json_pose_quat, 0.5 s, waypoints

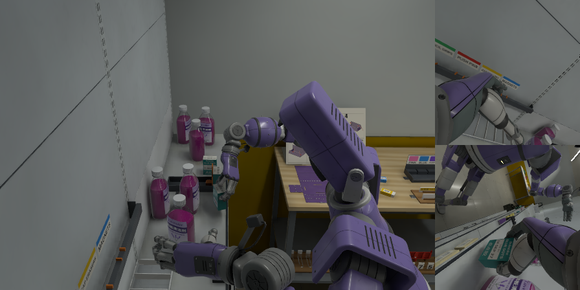R 458 -222 95, 45 28 -85, -53 85 0, 53, tips 15 12 124, 23 80 126, 6 81 125, -10 42 56. L 414 280 337, 44 -81 -39, -88 -48 -1, 96, tips 15 12 123, 21 -106 124, 4 -106 125, -13 -107 122. Base. Camera 212 830 873, 21 -85 -48, -97 -23 -1
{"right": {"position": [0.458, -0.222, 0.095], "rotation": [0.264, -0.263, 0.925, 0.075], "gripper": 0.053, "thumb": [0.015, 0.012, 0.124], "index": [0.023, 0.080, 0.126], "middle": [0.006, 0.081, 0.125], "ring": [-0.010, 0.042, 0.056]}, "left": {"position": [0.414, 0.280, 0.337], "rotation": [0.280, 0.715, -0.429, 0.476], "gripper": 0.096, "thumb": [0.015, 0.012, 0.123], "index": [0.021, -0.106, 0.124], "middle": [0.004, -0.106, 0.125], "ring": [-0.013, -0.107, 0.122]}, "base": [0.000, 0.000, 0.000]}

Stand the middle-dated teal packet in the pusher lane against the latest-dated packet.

{"right": {"position": [0.461, -0.386, 0.096], "rotation": [0.280, -0.102, 0.954, 0.029], "gripper": 0.039, "thumb": [0.016, 0.024, 0.123], "index": [0.023, 0.074, 0.125], "middle": [0.006, 0.075, 0.124], "ring": [-0.010, 0.042, 0.057]}}
